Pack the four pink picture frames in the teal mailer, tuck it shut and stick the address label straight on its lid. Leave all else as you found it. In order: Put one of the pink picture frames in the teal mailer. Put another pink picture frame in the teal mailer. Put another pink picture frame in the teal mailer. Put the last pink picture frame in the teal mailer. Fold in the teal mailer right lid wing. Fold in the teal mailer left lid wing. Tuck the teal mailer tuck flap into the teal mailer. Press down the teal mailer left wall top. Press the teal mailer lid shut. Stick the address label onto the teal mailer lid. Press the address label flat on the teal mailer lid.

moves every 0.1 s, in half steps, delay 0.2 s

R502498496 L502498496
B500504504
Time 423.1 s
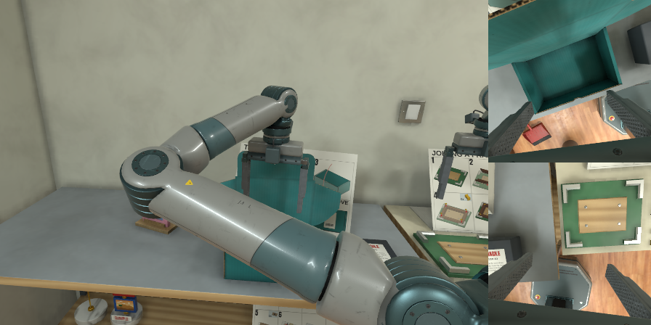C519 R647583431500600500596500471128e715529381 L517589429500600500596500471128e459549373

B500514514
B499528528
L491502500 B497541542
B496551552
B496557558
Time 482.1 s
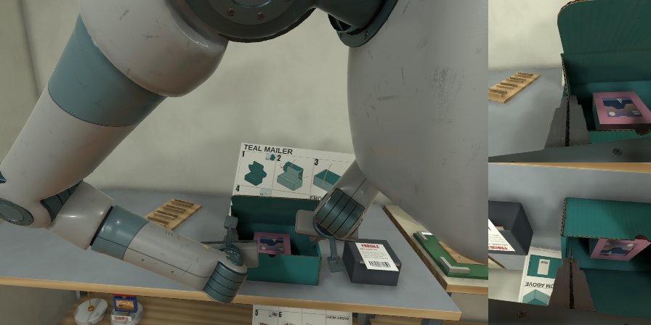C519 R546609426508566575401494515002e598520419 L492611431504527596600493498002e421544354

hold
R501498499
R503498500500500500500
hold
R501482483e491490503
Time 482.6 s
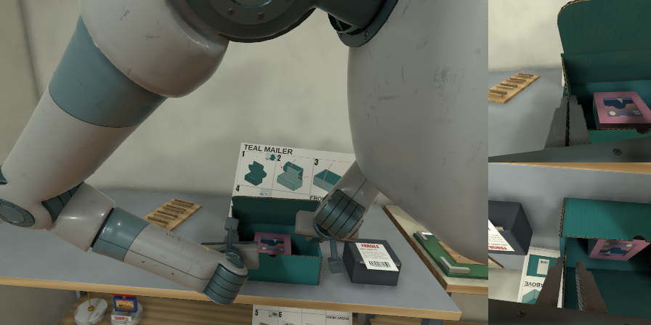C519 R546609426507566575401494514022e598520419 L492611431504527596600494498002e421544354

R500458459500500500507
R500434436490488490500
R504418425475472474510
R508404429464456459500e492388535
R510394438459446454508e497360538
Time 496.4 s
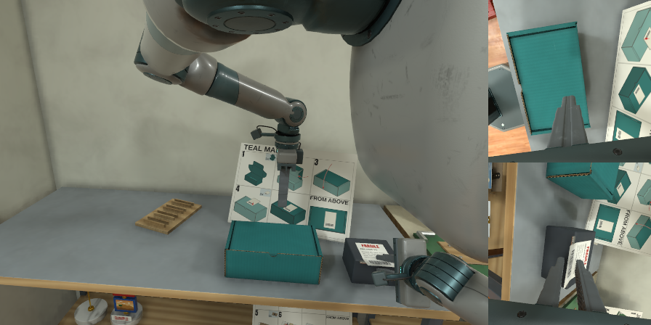C519 R587619413507553585504415553020e623578281 L526597448500600500510500600000e457497412

Re526504519
Re557508540
Re583510559
R501500499e591508571
Re591504579
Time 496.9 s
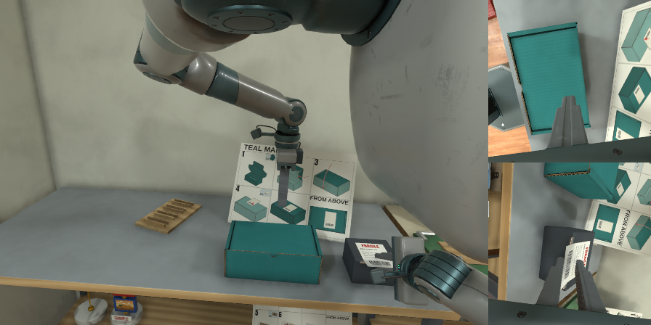C519 R587619414507553585504415553020e626579284 L526597448500600500510500600000e457497412

Re587502583
Re581498589
Re576496593
Re571492595
Re565488598
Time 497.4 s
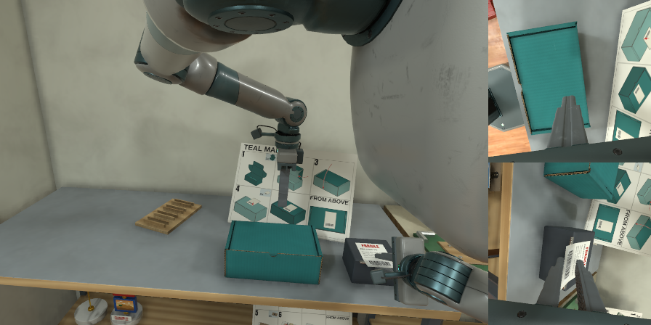C519 R587619414507553585504415552020e644580299 L526597448500600500510500600000e457497412

R501500499497500500480e557486598
Re539488576
hold
R500506494497500500500
hold
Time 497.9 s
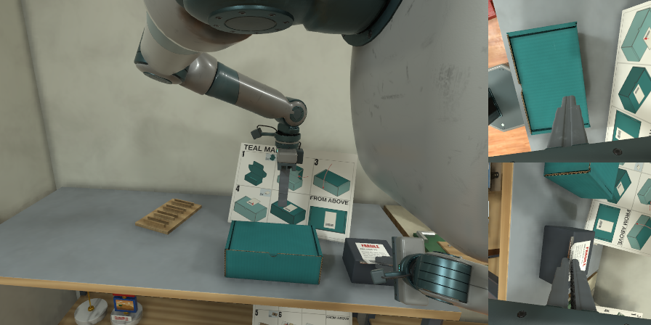C519 R587618415507552585505415552000e657577318 L526597448500600500510500600000e457497412

R502494490
R500476486
R499456476
R497438470
R495428466e502498490
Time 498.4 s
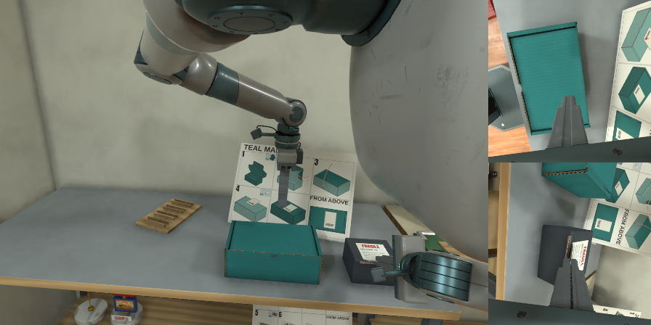C519 R587618414507553585504415552000e658577320 L526597448500600500510500600000e457497412

R493422463e497500491
R481422480
R467428500
R444438537
R423448564
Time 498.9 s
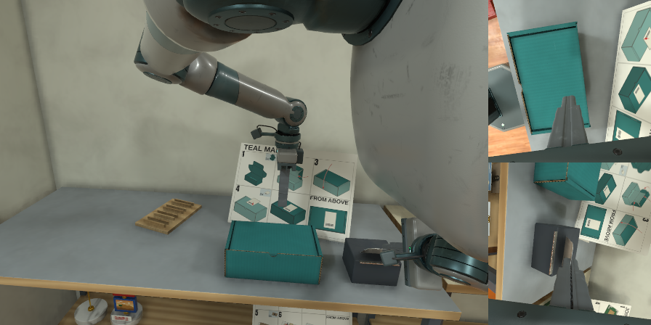C519 R586603408507554584504416553000e658577317 L526597448500600500510500600000e457497412

R399460579
R383470577e365528584
R367482563e355520576
R357490550e352512565 L500498497
R350498539501500501500e351502555
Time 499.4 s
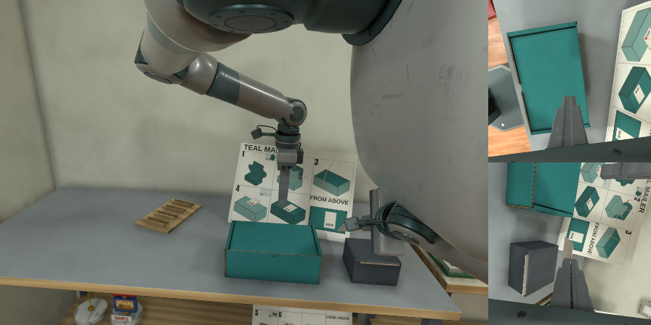C519 R569593420507553584505415553000e638583329 L526597448500600500510500600000e457497412

R349502538e354494549
R350506539500500500500e359484548
R354508541500500500500e364476548
R392506531
R437502515
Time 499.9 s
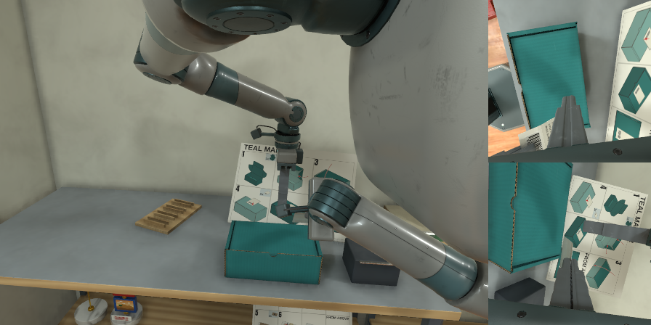C519 R539593430508553584505415553000e608584341 L526597448500600500510500600000e457497412

R479500504
hold
hold
hold
hold
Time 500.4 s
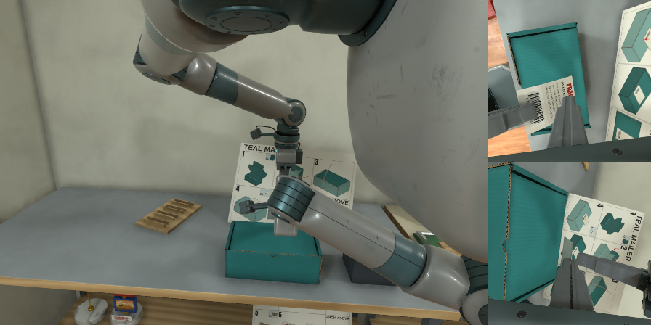C519 R525594434508553584505415553000e595581345 L526597448500600500510500600000e457497412

hold
hold
R504498499
hold
hold
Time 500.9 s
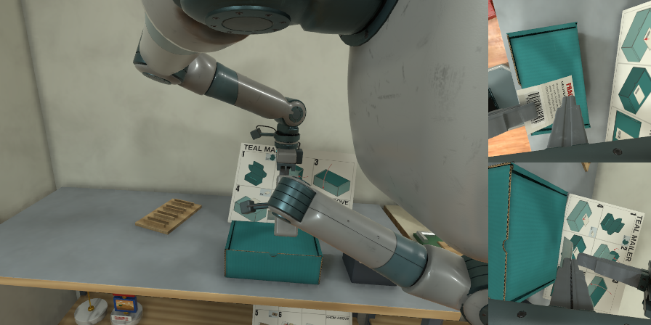C519 R525594434508553584505415553000e595581345 L526597448500600500510500600000e457497412

hold
R503518500 L501512499
R501538501 L503526497
R503554497 L502540496500498500500
R502556490 L502544496
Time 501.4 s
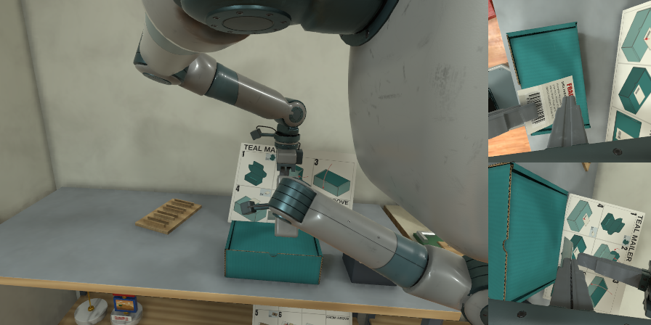C519 R525596434508553584505415553000e595581345 L526598448500600500510500600000e457497412

R501556480 L502548496
R499554476 L503550497e514530498
R499548476 L501552499e514528498
R501542480 L501552499
R500530486 L501550499
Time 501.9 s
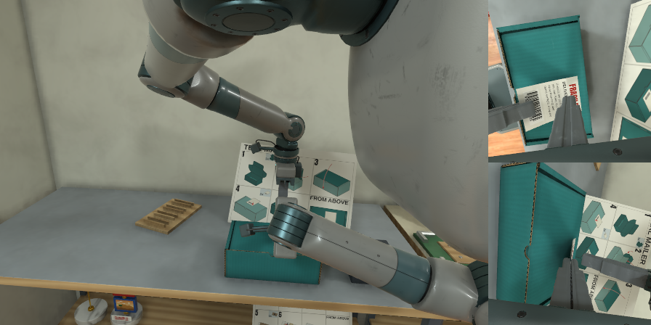C519 R525608432508553584505415553000e597582342 L526608448500600500509500600000e459503411

R500518492500500500513 L503544497
R502508496 L503530497
L501514499
hold
R500500497
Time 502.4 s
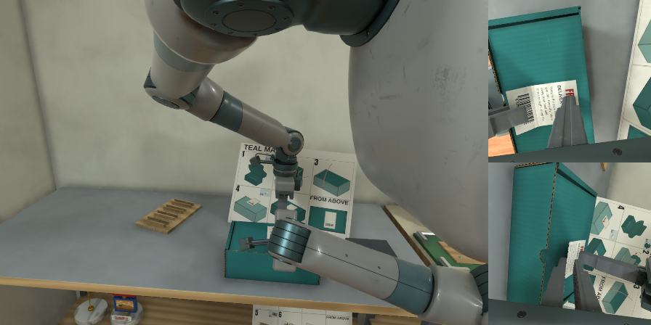C519 R524613430508553584505415553013e597583340 L526617448500600500509500600000e462509411

R500496489
R499492476
R497486459 L500496497
R500482448499500501511 L500488492
R519472444496500501500 L497486462
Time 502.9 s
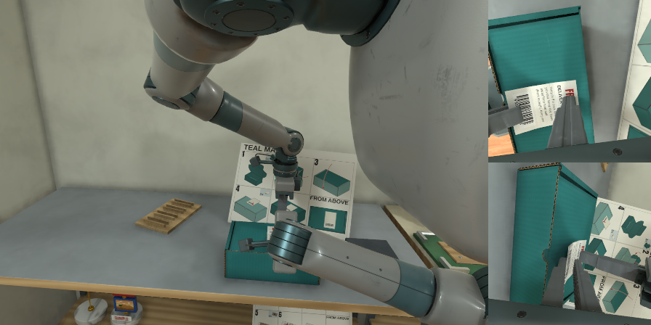C519 R524613427508553584505415553013e597583339 L526617448500600500509500600000e462509411

R543460443490500501523e533508471 L495488433e469490491
R571448447483500502500e549508476 L496502435
R591440453479500501524e559508481 L497516459
R606436461477500502500e561506483 L502518484
R616436468477502502523e563504491 L503510494
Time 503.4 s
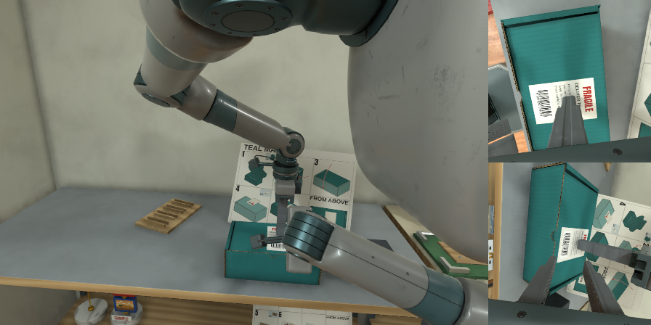C519 R531605416507559581506419558062e602584332 L525616439500600500509500600000e457508409

R622438473477502502500 L503496497
R620444475477502502500e550502489 L502486490
R587460481483500499500e529502487 L500484462
R548478487 L496488435
L495506436
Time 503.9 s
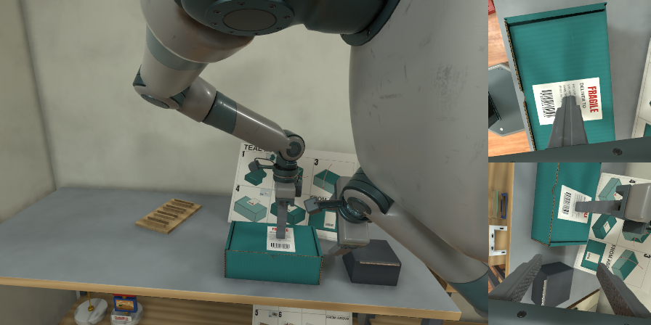C519 R554593410505572570507430571096e615585329 L525617438500600500509500600000e457508409

R506496497 L494520459
L498520483
R501498501500502500500 L500510494
L502488496
L499466499500500500533e493476504
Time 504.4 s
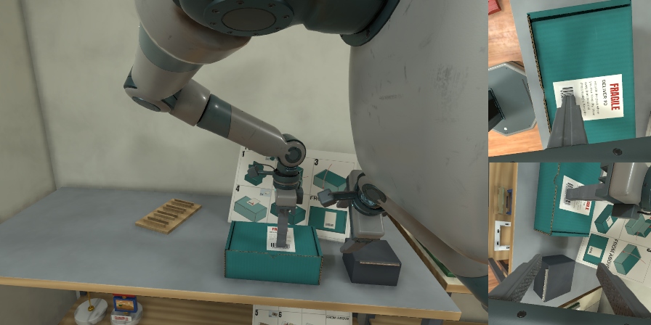C519 R558591409506573568506432573096e617586327 L524618429500600500509500600000e453510407

R501498499 L487436504e479454504
L473412509500500500540e465438500
L463402513500500500533e455430496
L460398513500500500540
L459396514500500500533
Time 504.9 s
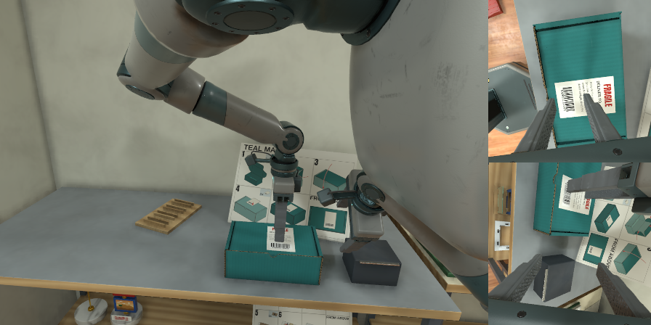C519 R558591409506573568507432573096e617585327 L522608430500600500509500600062e450504407

L460402513
L473430509
L484462504
hold
hold
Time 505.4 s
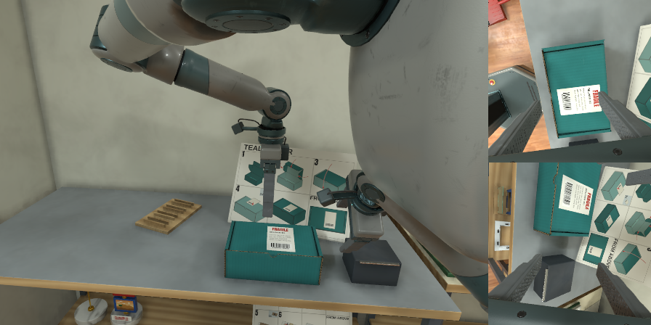C519 R558591409506573568507432573096e616586327 L514589433501600501509499600099e440491405

hold
hold
L503498497
hold
L506498497
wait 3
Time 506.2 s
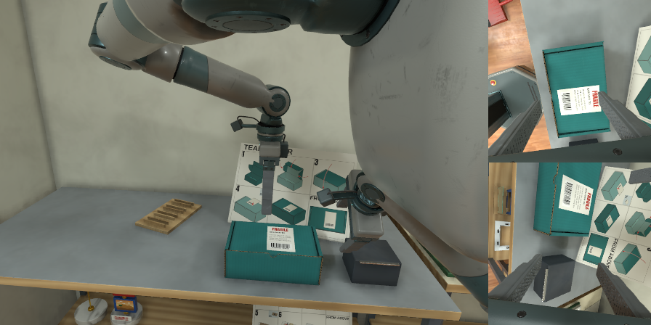C519 R558591409506573568507432573096e616586327 L514588433500600500509500600099e440490404

hold
hold
hold
hold
hold
